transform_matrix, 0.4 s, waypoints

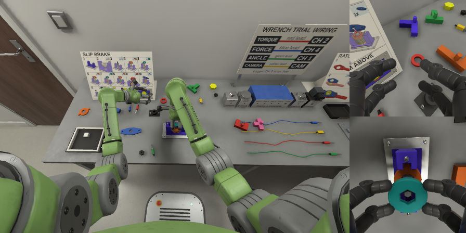R 496 8 99, 0 -1 -100, 100 1 0, 38, tips 19 -27 131, 18 27 130, -18 27 130, -18 -27 130. L 666 188 119, 60 -51 -62, -64 -77 0, 33, tips 18 25 147, 18 -25 146, -18 -25 146, -18 25 146. Base. Head 2 57. Camera 104 4 760, 55 2 -84, 4 -100 0
right matrix: -0.009 1.000 -0.003 0.496 1.000 0.009 -0.012 0.008 -0.012 -0.003 -1.000 0.099; gripper: 0.038; thumb: 0.019 -0.027 0.131; index: 0.018 0.027 0.130; middle: -0.018 0.027 0.130; ring: -0.018 -0.027 0.130
left matrix: 0.473 -0.644 0.601 0.666 -0.396 -0.765 -0.508 0.188 0.787 0.002 -0.617 0.119; gripper: 0.033; thumb: 0.018 0.025 0.147; index: 0.018 -0.025 0.146; middle: -0.018 -0.025 0.146; ring: -0.018 0.025 0.146
base: 0.000 0.000 0.000
head: 0.035 0.991

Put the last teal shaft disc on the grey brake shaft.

right matrix: -0.009 1.000 0.004 0.496 1.000 0.009 -0.013 0.007 -0.013 0.004 -1.000 0.070; gripper: 0.024; thumb: 0.019 -0.024 0.129; index: 0.018 0.022 0.129; middle: -0.018 0.023 0.129; ring: -0.018 -0.022 0.129
left matrix: 0.473 -0.644 0.601 0.666 -0.397 -0.765 -0.507 0.188 0.787 0.001 -0.617 0.119; index: 0.018 -0.025 0.147; ring: -0.018 0.026 0.146
